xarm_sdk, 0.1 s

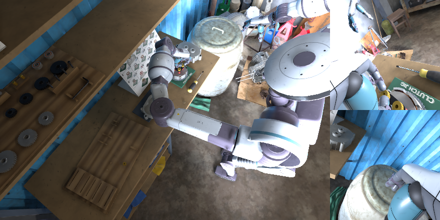R 299 -653 152, -1 0 -100, 94 -35 0, 119, tips 21 -14 152, 30 130 154, 6 130 155. L 652 -251 97, 0 -2 -100, 64 77 -1, 4, tips 24 -41 133, 27 -75 136, 9 -55 79. Base. Camera 324 556 1185, 23 -37 -90, -89 -44 -5
right.set_servo_cartesian([299.2, -653.1, 151.7, -179.8, 0.4, 69.5])
right.set_gripper_position(850)
right.move_thumb(21.3, -13.6, 151.9)
right.move_index(29.9, 129.6, 153.6)
right.move_middle(5.8, 130.3, 154.5)
left.set_servo_cartesian([651.8, -250.6, 97.2, -179.3, 0.6, 140.4])
left.set_gripper_position(25)
left.move_thumb(24.3, -41.2, 132.8)
left.move_index(27.1, -75.0, 136.1)
left.move_middle(8.9, -55.2, 79.5)
base.move(0.0, 0.0, 0.0)

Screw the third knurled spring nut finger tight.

right.set_servo_cartesian([299.2, -653.5, 151.4, -179.8, 0.3, 69.5])
right.move_thumb(21.2, -13.5, 151.9)
left.set_servo_cartesian([650.0, -252.0, 96.2, -179.5, 0.2, 112.4])
left.set_gripper_position(0)
left.move_thumb(24.9, -49.0, 129.8)
left.move_index(28.5, -66.0, 131.9)
left.move_middle(8.8, -55.3, 79.3)
